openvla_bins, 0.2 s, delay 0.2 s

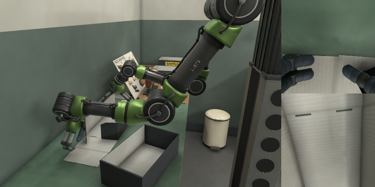R -125 75 1209, 0 94 34, 96 9 -27, 126, tips 0 -105 125, 12 101 130, -12 103 128. L -284 223 939, -14 92 37, 28 -33 90, 40, tips 0 29 129, 12 -28 131, -12 -28 131. Base. Camera 552, 0 -94 -34

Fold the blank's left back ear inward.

128 128 128 128 128 128 255 128 129 128 128 129 128 128 128 128 130 118 155 126 131 120 81 128 128 129 128 128 128 128 128 128 128 128 128
